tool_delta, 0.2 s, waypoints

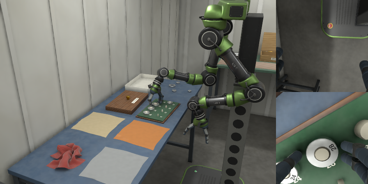R 122 796 1731, 2 100 2, 78 -3 62, 67, tips 0 -44 146, 12 40 146, -12 40 147. L 361 886 1410, -15 98 14, 86 20 -46, 126, tips 0 75 145, 12 -74 147, -12 -74 147. Base. Camera 1690, 0 38 93, 100 1 0

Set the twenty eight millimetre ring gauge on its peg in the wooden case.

R500500488500500500502t500499500i500500500m500500500 L500500500 B500500500
